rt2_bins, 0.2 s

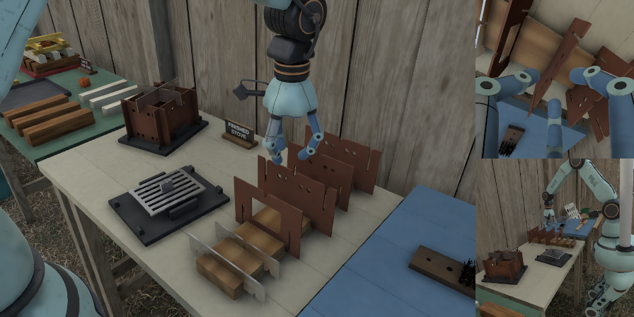R 475 -114 167, -1 0 -100, 100 -4 -1, 41, tips 0 -28 147, 25 14 146, -25 14 146. Base. Camera -39 -446 543, 63 56 -54, 65 -76 -3

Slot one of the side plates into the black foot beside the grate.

0 132 118 121 128 128 128 182 128 128 128 128 128 128 128 128 128 128 128 128
